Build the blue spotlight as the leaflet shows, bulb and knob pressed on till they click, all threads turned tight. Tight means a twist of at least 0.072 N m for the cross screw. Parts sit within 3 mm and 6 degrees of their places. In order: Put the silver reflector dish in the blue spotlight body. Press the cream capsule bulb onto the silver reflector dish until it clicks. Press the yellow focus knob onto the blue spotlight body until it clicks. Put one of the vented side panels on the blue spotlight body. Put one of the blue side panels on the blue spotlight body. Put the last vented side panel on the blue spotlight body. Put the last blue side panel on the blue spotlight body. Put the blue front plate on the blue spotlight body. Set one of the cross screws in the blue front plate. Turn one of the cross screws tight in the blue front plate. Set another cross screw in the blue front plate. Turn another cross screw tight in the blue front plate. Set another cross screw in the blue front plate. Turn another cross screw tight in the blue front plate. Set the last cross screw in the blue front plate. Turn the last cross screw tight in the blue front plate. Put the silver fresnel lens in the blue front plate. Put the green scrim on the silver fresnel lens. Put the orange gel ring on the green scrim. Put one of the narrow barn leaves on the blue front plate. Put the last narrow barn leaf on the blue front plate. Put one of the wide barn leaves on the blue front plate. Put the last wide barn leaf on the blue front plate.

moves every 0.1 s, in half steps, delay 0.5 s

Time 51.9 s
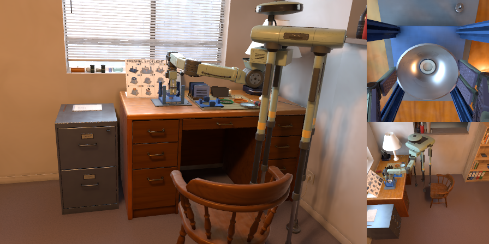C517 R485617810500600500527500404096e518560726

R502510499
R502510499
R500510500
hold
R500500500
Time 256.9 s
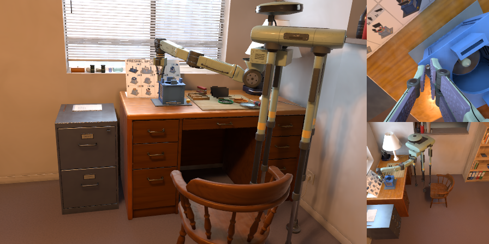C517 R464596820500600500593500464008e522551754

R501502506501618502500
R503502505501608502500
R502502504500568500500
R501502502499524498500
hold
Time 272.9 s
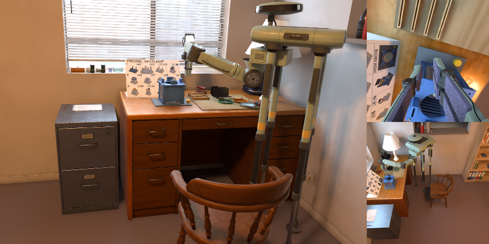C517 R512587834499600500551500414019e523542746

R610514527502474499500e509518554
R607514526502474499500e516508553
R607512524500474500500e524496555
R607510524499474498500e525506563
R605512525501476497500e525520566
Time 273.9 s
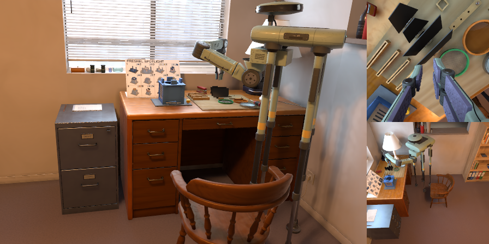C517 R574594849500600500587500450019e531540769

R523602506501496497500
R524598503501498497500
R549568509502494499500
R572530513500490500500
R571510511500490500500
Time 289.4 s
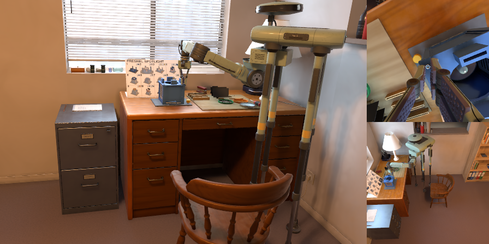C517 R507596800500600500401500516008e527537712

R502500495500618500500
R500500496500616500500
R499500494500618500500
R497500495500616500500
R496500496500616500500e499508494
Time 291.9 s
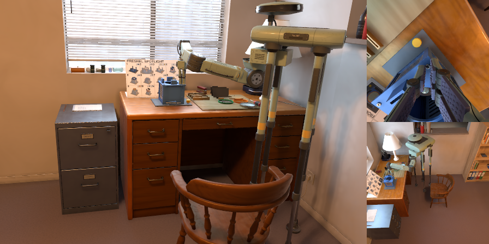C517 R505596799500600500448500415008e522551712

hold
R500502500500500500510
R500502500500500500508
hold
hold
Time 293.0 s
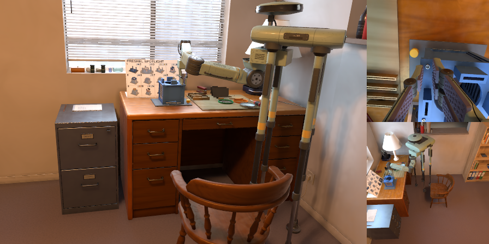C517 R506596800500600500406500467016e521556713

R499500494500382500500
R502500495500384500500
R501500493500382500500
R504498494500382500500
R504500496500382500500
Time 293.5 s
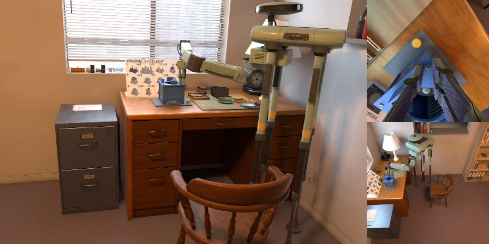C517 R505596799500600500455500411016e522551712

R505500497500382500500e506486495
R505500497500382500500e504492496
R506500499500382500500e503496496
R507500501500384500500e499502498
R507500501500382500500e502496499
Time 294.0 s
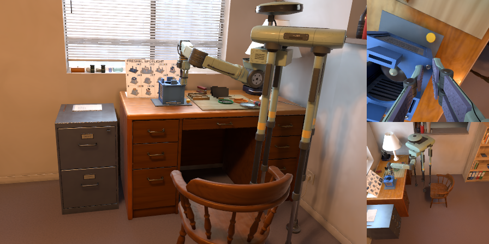C517 R505596797500600500568500427016e525543709

R505500502500382500500e499502503
R504500504500382500500
R504500507500384500500e497504504
R501500506500384500500e497504504
R499500507500382500500e497504504
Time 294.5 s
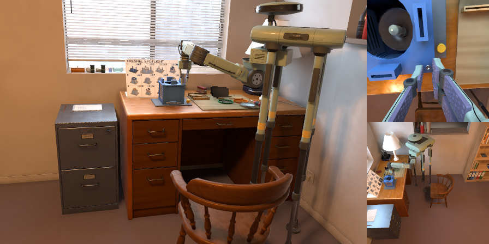C517 R507596797500600500596500529016e526541709

R501500506500384500500e498500505
R499500507500382500500e498500505
R496500506500382500500e497502508
R496500504500384500500
R495502503500380500500e509476504
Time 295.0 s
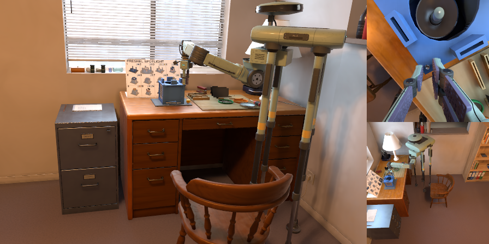C517 R508596798500600500517500599016e526540710

R496500500500400500500
R498502501500448500500
R498500501500484500484
hold
hold
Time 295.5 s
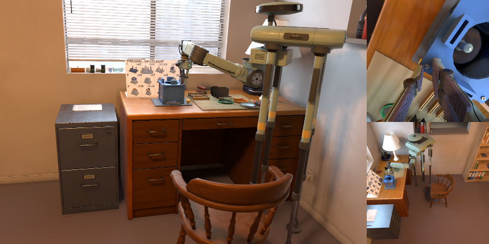C517 R507596800500600500420500560016e526539711

R500500500500500500500
hold
hold
R500500500500518500500
R504500498500564500500
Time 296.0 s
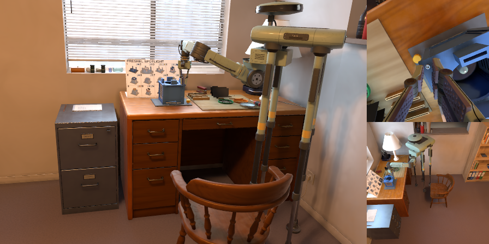C517 R507596800500600500401500517011e527536712

R505500497500602500500
R504500496500616500500
R502500495500616500500e486542494
R502500495500616500500
R499500494500618500500
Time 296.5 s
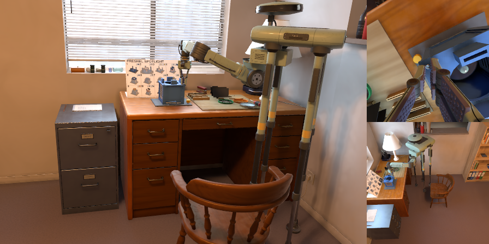C517 R507596800500600500402500522008e527536712

R497500495500618500500
R497500495500618500500
R496500496500616500500
R494500496500618500500e502500495
R492502497502618499500
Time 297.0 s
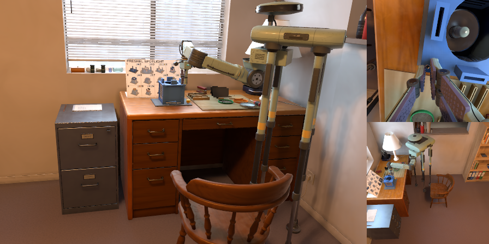C517 R508596799500600500469500595008e524546711

R493502499502616499500e499504498
R492502502500618500500e502492499
R492502502501618502500e500500500
R493502504501616502500e497510504
R494502505500616500500e500494504
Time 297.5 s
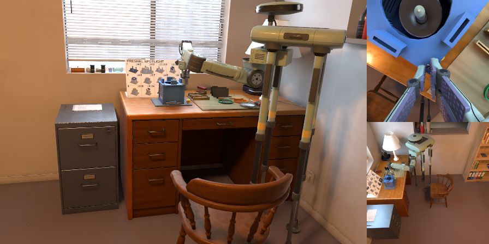C517 R508596797500600499572500569008e523551709

R495502507500616500500e500496504
R496502509500616500500e496508506
R497502508500616500500e500496504
R500502509502618499500
R500502509502618499500
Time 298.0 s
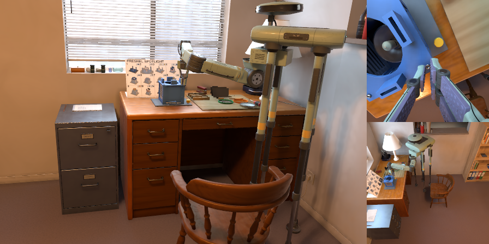C517 R506596796500600500594500465008e522552709

R502502508500616500500e501490506
R504502507500620500500e502486504
R505502506500618500500e496508506
R505502506500618500500e494522505
R506502504500600500500
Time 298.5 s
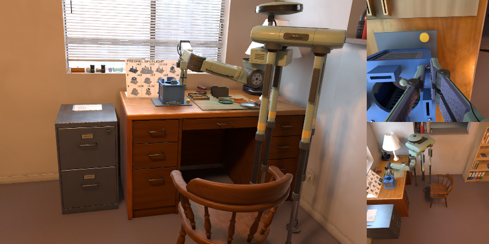C517 R504596798500600500511500401008e522551711

R503502501500554500500
hold
R500502500
hold
R500502500500500500510
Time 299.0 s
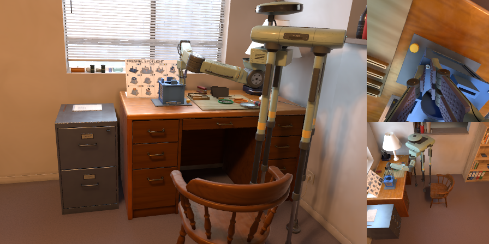C517 R505596800500600500416500446008e521553713

R500502500500500500507
hold
hold
R497502499500480500500
R496502497500434500500
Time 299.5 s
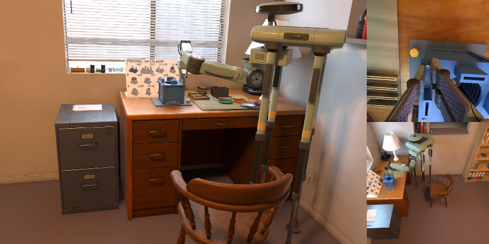C517 R506596800500600500405500467008e521554713

R496502496500398500500
R496502496500384500500
R496502496500382500500
R496502493500380500500
R496502493500380500500
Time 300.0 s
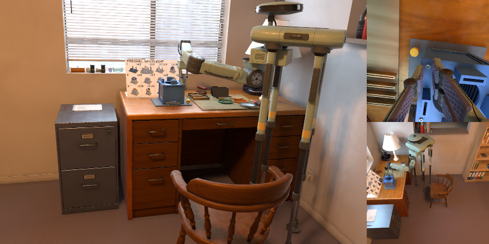C517 R506596800500600500407500463015e521554713

R499502494500380500500
R502502495500382500500
R502502495500384500500
R504502496500384500500e506488495
R504502496500382500500
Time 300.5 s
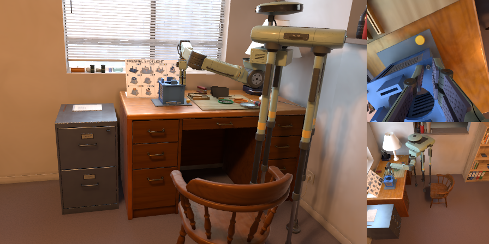C517 R505596798500600500497500400015e523548711

R505502497500382500500e501500497
R506502499500382500500e498506496
R508502503500382500500e500500500
R508502503500384500500e498502501
R506502504500384500500
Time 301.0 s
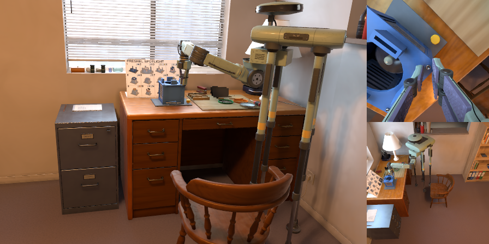C517 R505596797500600500588500453015e526541709

R503502505500382500500e497504504
R503502505500380500500
R501502506500382500500e498504505
R501502506500382500500e496504506
R499502507500382500500e496504506
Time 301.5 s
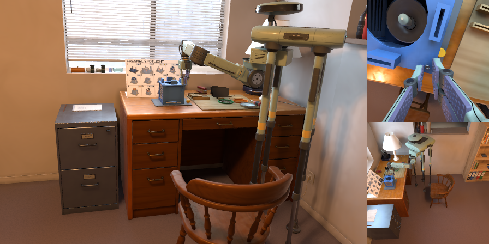C517 R507596797500600500581500558015e526541709

R496502506500382500500e496504506
R496502504500382500500
R496502504500384500500e498502505
R496502504500384500500
R495504503500400500500e504488503
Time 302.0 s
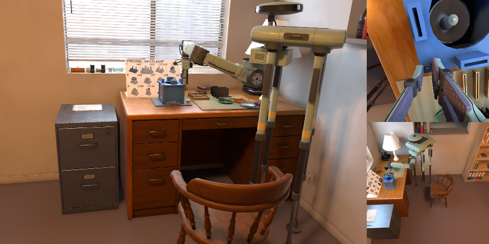C517 R508596799500600500483500599015e526540710

R496504502500446500500
R497504499500484500485
hold
hold
R500502500
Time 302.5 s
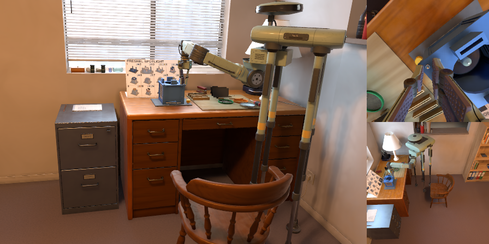C517 R507596800500600500405500530015e526539712

hold
hold
R500502500500520500500
R504502498500566500500
R505502497500602500500
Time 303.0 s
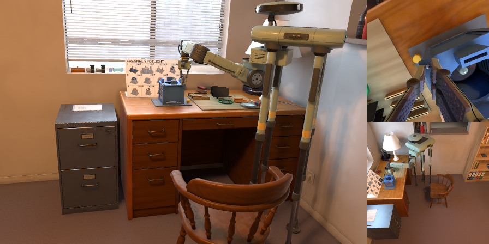C517 R507596800500600500401500515009e526538712

R504502496500616500500
R503502496500620500500
R502502495500618500500e489538496
R500502496500618500500
R499502494500618500500
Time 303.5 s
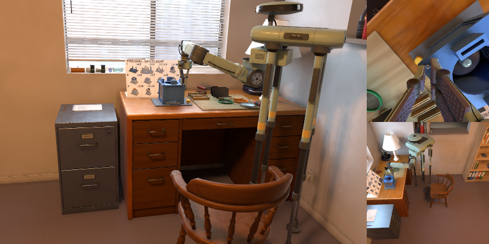C517 R507596800500600500411500546008e525540712

R497502495500618500500
R496502496500620500500e501500497
R494502496500620500500
R494502496500620500500
R493502499500618500500e502494499
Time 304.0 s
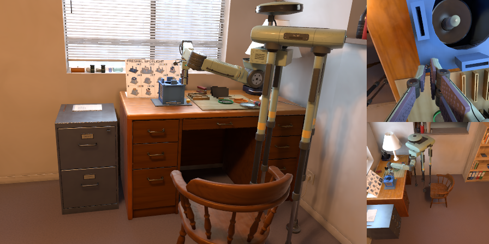C517 R508596798500600500501500600008e523549710

R494502501500618500500
R492502502500620500500e498506501
R493502504500618500500e501494502
R494502505500618500500e499500503
R494502505500616500500e496510506
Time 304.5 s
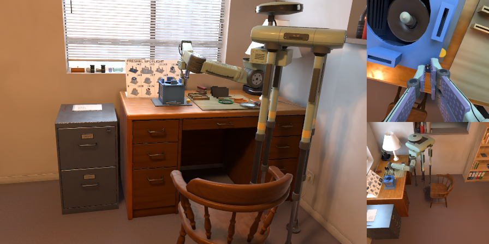C517 R507596797500600500590500543008e522552709

R495502507500618500500e500494504
R497502508500618500500e500496504
R497502508500616500500
R500502509500616500500e500496504
R502502508502616499500e502488504
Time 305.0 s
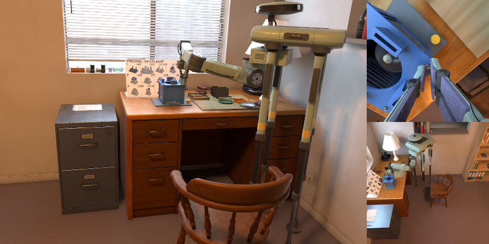C517 R505596797500600500578500438008e522551710

R504502507500618500500e496508506
R504502507500620500500
R505502506500620500500
R504502504502598499500
R503502501500554500500
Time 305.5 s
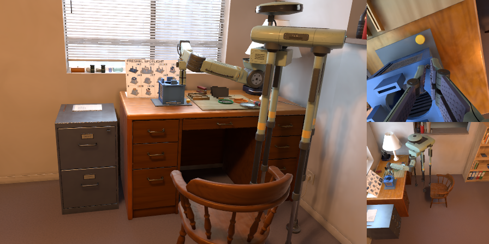C517 R505596799500600500480500402008e522551711

R501502502500516500500
R500502500500502500500
hold
hold
R500502500500498500510
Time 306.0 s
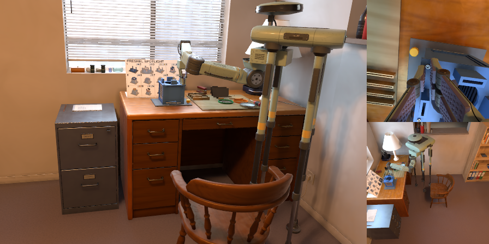C517 R506596800500600500409500460008e521555713

R500502500500498500508
hold
hold
R498502501500482500500
R497502499500438500500
R496502496500400500500
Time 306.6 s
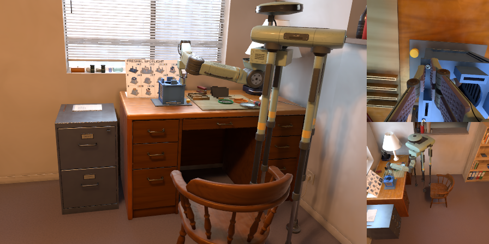C517 R506596800500600500406500467009e521555713

R493502495500384500500
R496502496500386500500
R497502495500384500500
R498502492500386500500
R499502494500388500500
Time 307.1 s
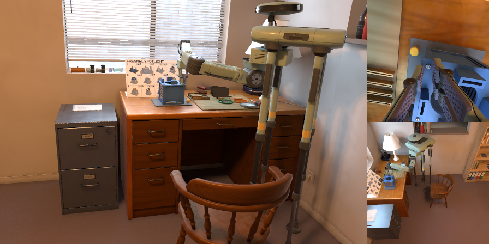C517 R506596800500600500410500457016e521554713

R502502495500386500500
R502502495500384500500
R504502494500384500500
R505502497500384500500e510478493
R506502499500386500500e503494496
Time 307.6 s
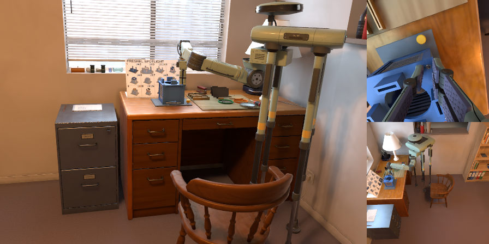C517 R505596798500600500505500400016e523548711

R506502499500386500500
R506502499500386500500e499504498
R507502501500384500500
R506502504500384500500e496510502
R505504502500386500500
